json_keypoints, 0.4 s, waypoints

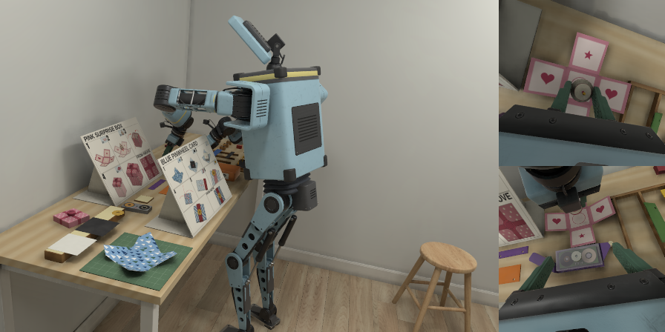R 401 76 105, 62 28 -73, 40 -92 -1, 110. L 547 141 65, 37 17 -92, 43 -90 1, 39. Base. Camera -922 1574 727, 53 -79 -32, -81 -58 11
{"right": {"points": [326.3, 42.1, 192.1, 375.4, 135.4, 105.4, 427.0, 16.1, 103.7]}, "left": {"points": [502.7, 120.2, 174.4, 559.2, 114.1, 64.7, 533.9, 166.9, 64.4]}, "base": [0.0, 0.0, 0.000]}

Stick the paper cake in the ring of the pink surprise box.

{"right": {"points": [326.5, 42.0, 192.7, 375.7, 135.4, 106.2, 427.3, 16.1, 104.4]}, "left": {"points": [505.2, 120.5, 162.9, 561.1, 114.9, 53.3, 538.3, 164.9, 52.9]}, "base": [0.0, 0.1, 0.000]}
